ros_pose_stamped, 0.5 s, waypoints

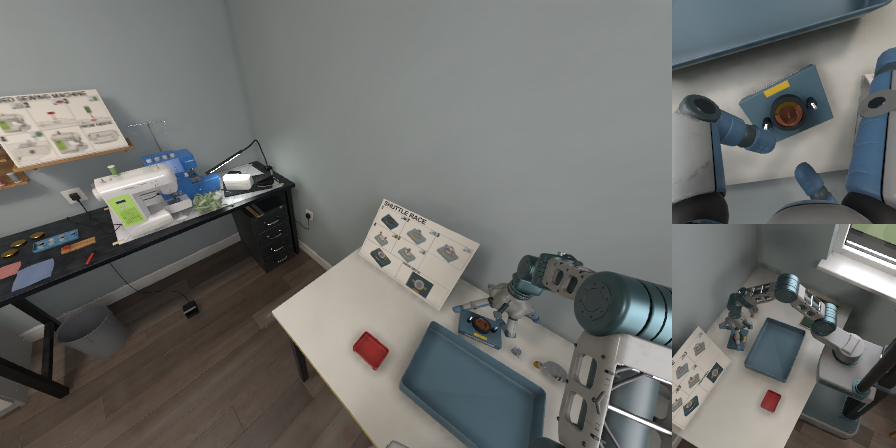R 659 94 846, 7 3 -100, 84 54 8, 35, tips 0 -24 127, 124 0 138, 0 29 128, -124 0 138. Base. Camera 4 221 1564, 58 53 -62, 67 -74 0
pose: {position: {x: 0.6590, y: 0.0941, z: 0.8456}, orientation: {x: 0.476, y: 0.878, z: 0.031, w: 0.024}}
gripper: {position: 0.0348}
thumb: {thumb_x: 0.0000, thumb_y: -0.0244, thumb_z: 0.1273}
index: {index_x: 0.1237, index_y: 0.0000, index_z: 0.1384}
middle: {middle_x: 0.0000, middle_y: 0.0294, middle_z: 0.1282}
ring: {ring_x: -0.1238, ring_y: 0.0000, ring_z: 0.1378}
base: {forward: 0.0000, left: 0.0000, turn_left: 0.000}

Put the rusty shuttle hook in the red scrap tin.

pose: {position: {x: 0.6585, y: 0.1093, z: 0.8304}, orientation: {x: 0.540, y: 0.840, z: 0.035, w: 0.024}}
gripper: {position: 0.0246}
thumb: {thumb_x: 0.0000, thumb_y: -0.0205, thumb_z: 0.1255}
index: {index_x: 0.1208, index_y: 0.0000, index_z: 0.1406}
middle: {middle_x: 0.0000, middle_y: 0.0213, middle_z: 0.1248}
ring: {ring_x: -0.1212, ring_y: 0.0000, ring_z: 0.1405}
